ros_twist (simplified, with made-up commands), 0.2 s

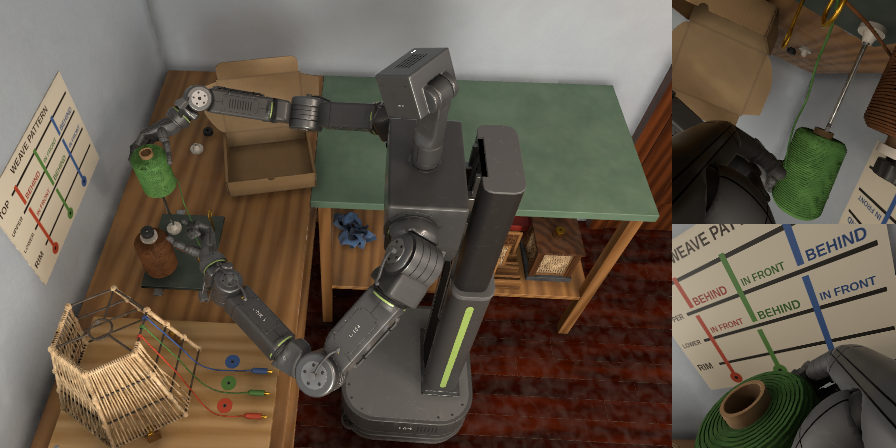R 726 -107 291, 3 89 -45, 100 -4 -2, 81, tips 12 -11 103, 17 87 105, 3 83 106, -11 81 103, -23 81 89. L 625 62 226, 90 -30 31, 22 94 26, 38, tips 12 -5 105, 12 -74 106, 5 -36 63, -8 -34 55, -18 -33 50. Base. Camera 182 884 1358, 4 -61 -79, -100 -7 0

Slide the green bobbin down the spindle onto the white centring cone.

right_twist: {linear: {x: -0.002, y: -0.001, z: -0.105}, angular: {x: 0.05, y: 0.01, z: 0.00}}
right_gripper: {position: 0.069}
right_thumb: {thumb_x: 0.000, thumb_y: 0.000, thumb_z: 0.000}
right_index: {index_x: 0.000, index_y: 0.000, index_z: 0.000}
right_middle: {middle_x: 0.000, middle_y: 0.000, middle_z: 0.000}
right_ring: {ring_x: 0.000, ring_y: 0.000, ring_z: 0.000}
right_little: {little_x: 0.000, little_y: 0.000, little_z: 0.000}
left_twist: {linear: {x: 0.000, y: 0.000, z: 0.000}, angular: {x: 0.00, y: 0.00, z: 0.00}}
left_gripper: {position: 0.038}
left_thumb: {thumb_x: 0.000, thumb_y: 0.000, thumb_z: 0.000}
left_index: {index_x: 0.000, index_y: 0.000, index_z: 0.000}
left_middle: {middle_x: 0.000, middle_y: 0.000, middle_z: 0.000}
left_ring: {ring_x: 0.000, ring_y: 0.000, ring_z: 0.000}
left_little: {little_x: 0.000, little_y: 0.000, little_z: 0.000}
cmd_vel: {linear: {x: 0.000, y: 0.000}, angular: {z: 0.00}}
